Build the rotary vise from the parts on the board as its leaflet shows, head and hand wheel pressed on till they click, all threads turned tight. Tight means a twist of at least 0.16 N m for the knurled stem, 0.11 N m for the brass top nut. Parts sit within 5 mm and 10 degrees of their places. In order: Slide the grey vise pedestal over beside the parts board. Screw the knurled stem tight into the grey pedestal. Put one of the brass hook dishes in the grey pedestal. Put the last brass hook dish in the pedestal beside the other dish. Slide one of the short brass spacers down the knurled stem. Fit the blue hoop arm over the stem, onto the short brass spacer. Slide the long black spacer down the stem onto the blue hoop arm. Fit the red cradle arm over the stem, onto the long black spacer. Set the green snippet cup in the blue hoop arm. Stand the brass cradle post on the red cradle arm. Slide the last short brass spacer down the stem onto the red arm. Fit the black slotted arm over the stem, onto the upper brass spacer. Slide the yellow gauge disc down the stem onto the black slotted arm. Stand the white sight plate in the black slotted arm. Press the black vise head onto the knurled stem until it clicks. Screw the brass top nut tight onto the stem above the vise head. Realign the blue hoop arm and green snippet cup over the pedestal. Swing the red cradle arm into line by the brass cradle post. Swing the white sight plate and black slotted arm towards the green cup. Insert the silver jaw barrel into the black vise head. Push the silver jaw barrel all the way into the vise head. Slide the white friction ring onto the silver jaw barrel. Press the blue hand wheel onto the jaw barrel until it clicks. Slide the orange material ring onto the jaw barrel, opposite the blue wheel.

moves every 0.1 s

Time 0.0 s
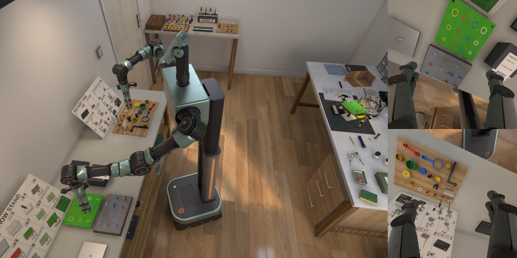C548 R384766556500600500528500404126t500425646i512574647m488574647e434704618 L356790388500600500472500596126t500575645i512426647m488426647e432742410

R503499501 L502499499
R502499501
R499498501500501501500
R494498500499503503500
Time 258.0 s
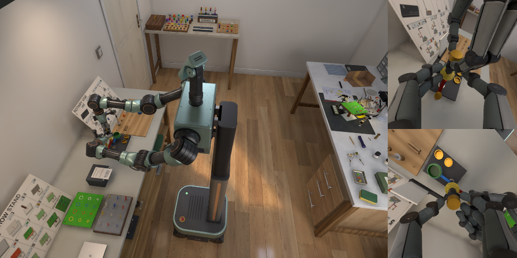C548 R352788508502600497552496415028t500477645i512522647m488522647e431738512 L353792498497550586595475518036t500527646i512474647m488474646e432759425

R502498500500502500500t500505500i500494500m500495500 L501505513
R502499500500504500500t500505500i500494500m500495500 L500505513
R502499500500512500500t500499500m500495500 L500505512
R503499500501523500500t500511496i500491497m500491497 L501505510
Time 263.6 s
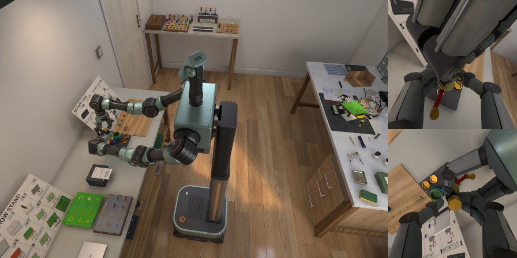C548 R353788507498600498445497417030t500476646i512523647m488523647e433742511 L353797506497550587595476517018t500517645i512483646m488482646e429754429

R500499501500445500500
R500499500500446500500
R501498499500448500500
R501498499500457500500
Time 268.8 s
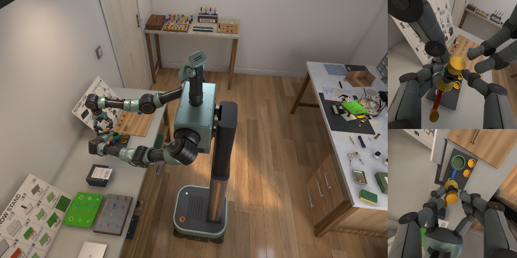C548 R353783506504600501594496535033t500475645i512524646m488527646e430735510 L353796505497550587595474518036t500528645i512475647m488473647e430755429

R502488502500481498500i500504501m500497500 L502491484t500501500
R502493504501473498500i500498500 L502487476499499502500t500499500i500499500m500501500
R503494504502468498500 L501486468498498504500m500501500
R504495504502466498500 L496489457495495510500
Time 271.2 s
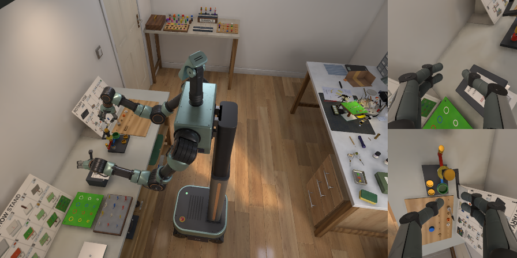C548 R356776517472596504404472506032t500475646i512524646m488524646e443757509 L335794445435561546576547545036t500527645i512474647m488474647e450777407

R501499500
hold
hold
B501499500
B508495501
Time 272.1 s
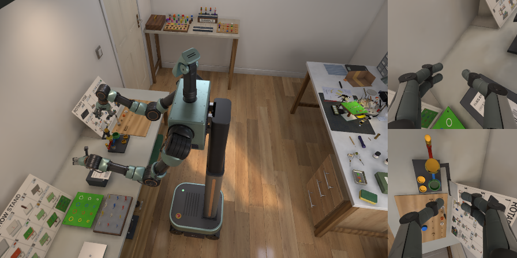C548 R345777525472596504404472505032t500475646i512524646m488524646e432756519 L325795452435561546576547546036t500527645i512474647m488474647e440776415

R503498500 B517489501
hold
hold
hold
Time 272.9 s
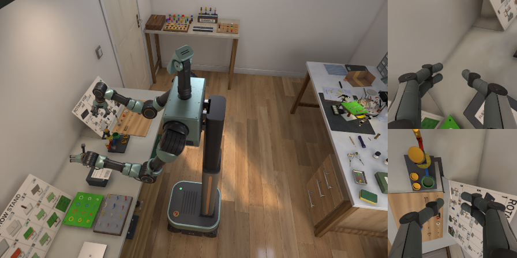C548 R341777528472596503404472505032t500475646i512524646m488524646e429757521 L321795455435561545575547545036t500527645i512474647m488474647e437777418

hold
hold
R503506499500500496500t500503499m500499500
R500517501499500491500t500506499i500496500m500496500
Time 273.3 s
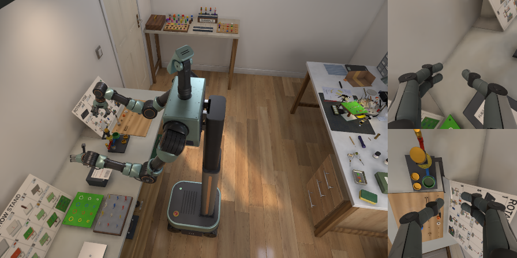C548 R342777528474597503404474504031t500476646i512524646m488524646e428756522 L322794455434560545575548546036t500527645i512474647m488474647e437777418

R498524503498500486500
R498526502498500484500t500504500i500496500m500496500
R501522502498500486500t500503500i500496500m500496500
R502516500499500490500i500496500m500496500
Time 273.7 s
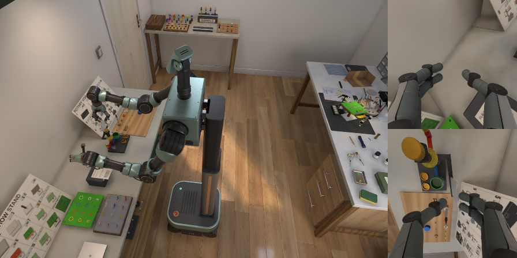C548 R341789529496600501400496505021t500481645i512520646m488519646e422748526 L321795455435561545575548545036t500527645i512474647m488474647e437777418

R502508500t500505498i500497499m500496499
R502501500500500499500t500500501i500498500m500498500
Rt500504499i500497499m500497499
Rt500509497i500493498m500493498
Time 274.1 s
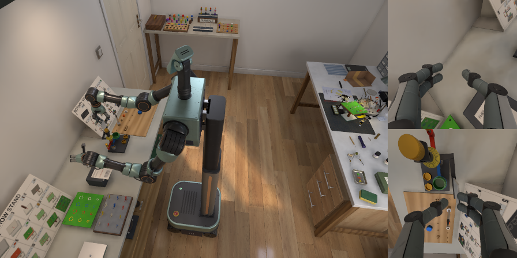C548 R342791528500600500400500505015t500484645i512516646m488516646e420746527 L321794455434560545575548545036t500527645i512474647m488474647e437777418

Rt500498501i500500501m500501501
hold
R502499500
hold
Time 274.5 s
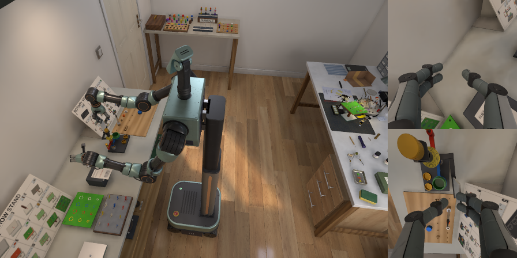C548 R341791529500600500400500505015t500483646i512515646m488516647e420746527 L321794455434561545575548545036t500527645i512474647m488474647e437777418

R502501500i500502501
R501507500i500502501
R500513499i500503501
R499519498
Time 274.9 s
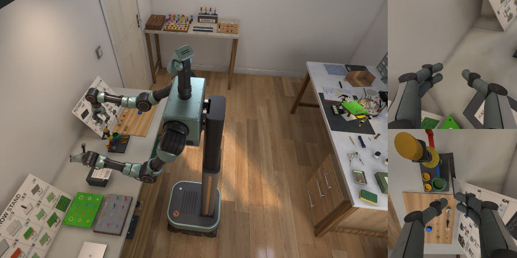C548 R341792528499600500400499505014t500482646i512512645m488514646e420746527 L322794455434560545575548545036t500527645i512474647m488474647e437777418

R499525498i500507503
R497527499i500510503
R499527500i500510503
R502530499i500507503
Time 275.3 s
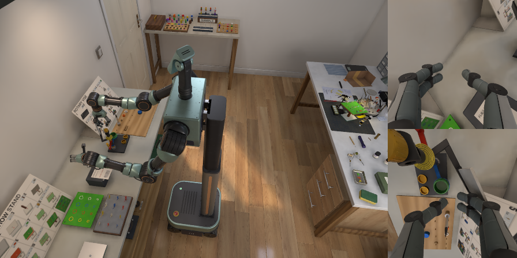C548 R340802528500600500400500505018t500482646i512518647m488516647e420746527 L321794455434560545575548546036t500527645i512474647m488474647e437777418

R498513499i500500501
R502504499i500497499
R504498499500499501500i500496499
Ri500497499
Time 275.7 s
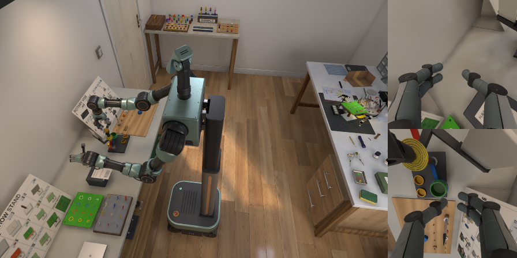C548 R340806527500600500400500504018t500482646i512518647m488517647e420745527 L321794455434560545575548545036t500527645i512474647m488474647e437777418

hold
hold
hold
R501499501
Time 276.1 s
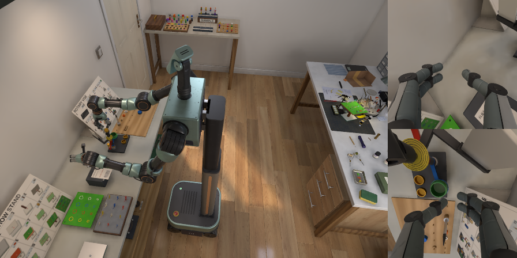C548 R339806527500600500400500504017t500482646i512517647m488517647e420745527 L321794455435561545575548545036t500527645i512474647m488474647e437777418

R501498501
hold
hold
hold
Rt500506500i500494500m500494500
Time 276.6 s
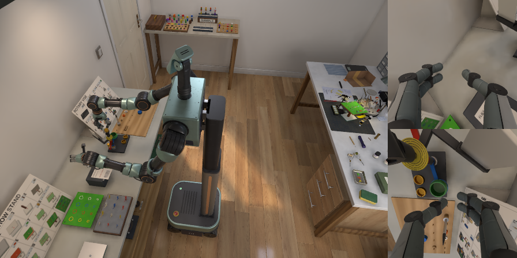C548 R339806527500600500400500504017t500482646i512517647m488517647e420744528 L321794455434561545575548545036t500527645i512474647m488474647e437777418

R502499500
Rt500506500i500494500m500494500
Rt500506500i500494500m500494500
Rt500506500i500494500m500494500
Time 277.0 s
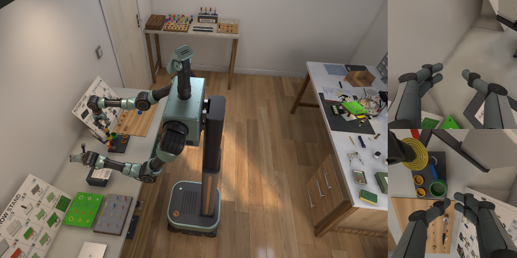C548 R339806528499600500400499504004t500489646i512510647m488510647e420745528 L321794455434561545575548545036t500527645i512474647m488474647e437777418

Rt500506500i500494500m500494500
Rt500504498i500496498m500497498
Rt500507496i500494497m500494497
Rt500509496i500493497m500493497
Rt500507497
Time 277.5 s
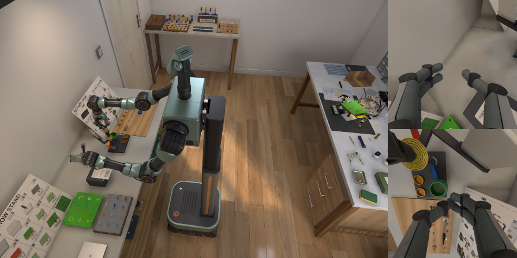C548 R339806527500600500400500504000t500496645i512504646m488504646e420745528 L321794455434561545575548545036t500527645i512474647m488474647e437777418

Rt500502500i500498500m500498500
hold
R502499500500501500500
R503499501500502500500t500502499i500498499
R505498502500504500500i500499499m500499499
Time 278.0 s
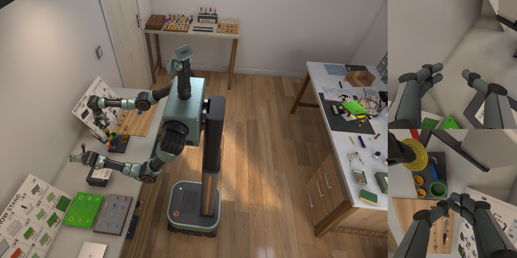C548 R340806528500600500400500506000t500495645i512504646m488504646e420745528 L321794455434561545575548545036t500527645i512474647m488474647e437777418

R507499503500506500500
R508499504500508500500i500498499m500498499
R508499504500508500500t500503499
R508499503500508500500
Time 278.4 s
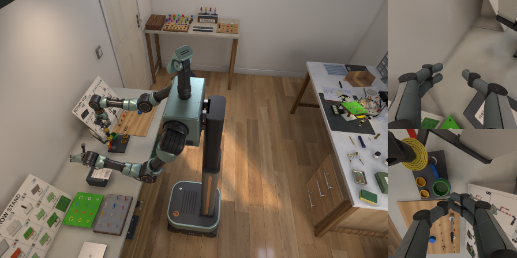C548 R342806529500600500402500517000t500496645i512504646m488504646e422749528 L321794455434561545575548545036t500527645i512474647m488474647e437777418

R507499502500506500500
R505499502500504500500t500502499
R503499501500503500500
hold
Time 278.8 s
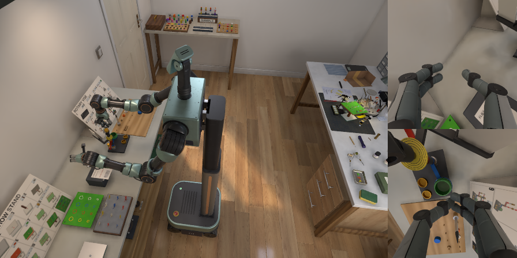C548 R343806530500600500403500524000t500496645i512504646m488504646e424751528 L321794455434561545575548545036t500527645i512474647m488474647e437777418

hold
hold
hold
R502498499
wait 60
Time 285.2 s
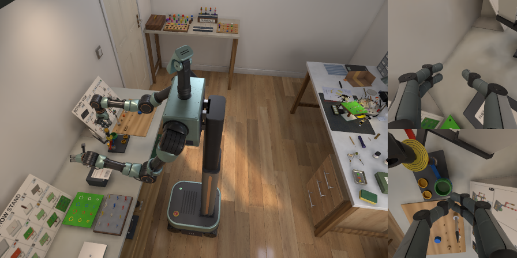C548 R343806529500600500403500523000t500495645i512504646m488504646e424751528 L321794455434561545575548545036t500527645i512474647m488474647e437777418

R502498500 L507501493501496499500t500501500i500499500
R502497500t500500499i500501500m500501500 L515503485501491499500
R503497500t500493500i500506500m500506500 L524506476502486498500
Rt500488500i500511500m500511500 L531509468503482498500
